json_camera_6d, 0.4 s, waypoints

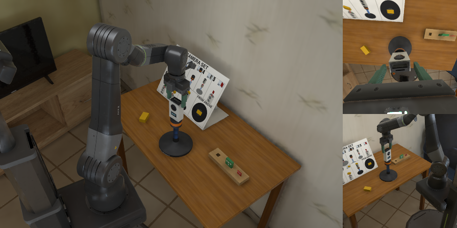R 22 -61 1364, 0 73 68, 71 48 -52, 76. Base. Camera 1165, 0 -74 -68
{"arm": {"position": [0.022, -0.061, 1.364], "rotation": [0.707, -0.480, 0.520, 0.708, 0.480, -0.519], "gripper": 0.076}, "base": [0.000, 0.000, 0.000]}

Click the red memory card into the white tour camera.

{"arm": {"position": [0.064, -0.072, 1.312], "rotation": [0.858, -0.349, 0.376, 0.513, 0.582, -0.631], "gripper": 0.057}, "base": [0.001, 0.000, 0.000]}
